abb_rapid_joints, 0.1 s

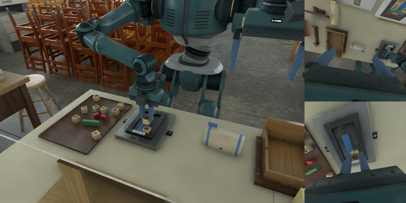R joints 76 21 -94 96 -104 83 79, 428 -38 78, 0 -1 -100, 5 100 -1, 23. L joints 120 50 -106 90 109 -98 39, 482 282 346, 0 0 -100, 0 -100 0, 110. Torso joints 387. Base. Camera 967 240 538, -76 -36 -54, -42 91 -2
T_ROB_R: MoveAbsJ [76.0,20.8,-93.7,95.5,-103.9,83.1,78.9], vmax, fine, tool0;
T_ROB_R: g_MoveTo 22.9;
T_ROB_L: MoveAbsJ [120.4,49.5,-105.7,89.6,109.3,-98.0,38.8], vmax, fine, tool0;
T_ROB_L: g_MoveTo 110.0;
Set_torso [386.8];
Set_base [0.0,0.0,0.0];

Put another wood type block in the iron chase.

T_ROB_R: MoveAbsJ [75.0,19.6,-94.7,95.4,-105.1,82.2,77.9], vmax, fine, tool0;
T_ROB_R: g_MoveTo 12.9;
